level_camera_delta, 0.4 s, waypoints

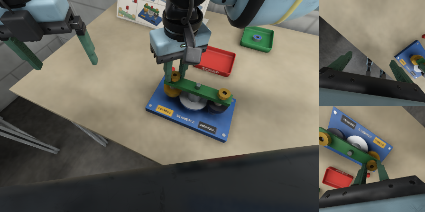R 41 284 261, 0 100 1, -94 1 -34, 29. L -205 220 243, 0 100 0, 99 0 13, 110. Camera 405, 0 86 50, 100 0 0

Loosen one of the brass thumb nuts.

R500501499499421499512 L500499499500498500500
